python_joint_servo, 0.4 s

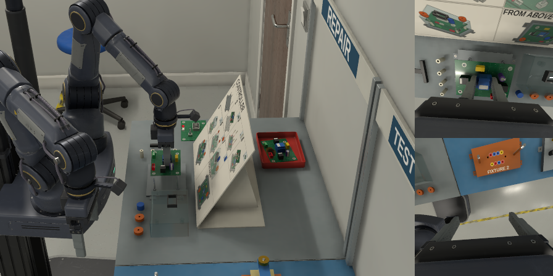R joints 30 -8 -13 96 -17 78 -41, 251 -497 1065, 0 0 -100, 0 -100 0, 110. L joints -68 40 -40 106 9 53 33, 365 -12 936, 0 0 -100, 12 -99 0, 32. Torso joints 481. Base. Camera 596 -1493 2002, -6 83 -55, 100 7 0
right.servo_j([0.522, -0.137, -0.224, 1.679, -0.291, 1.358, -0.719])
right.gripper.move(0.110)
left.servo_j([-1.186, 0.694, -0.691, 1.848, 0.163, 0.932, 0.584])
left.gripper.move(0.032)
torso.move(0.481)
base.move(0.000, 0.000, 0.000)

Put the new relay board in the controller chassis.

right.servo_j([0.522, -0.136, -0.224, 1.679, -0.290, 1.358, -0.720])
left.servo_j([-1.163, 0.727, -0.670, 1.867, 0.179, 0.878, 0.572])
left.gripper.move(0.021)
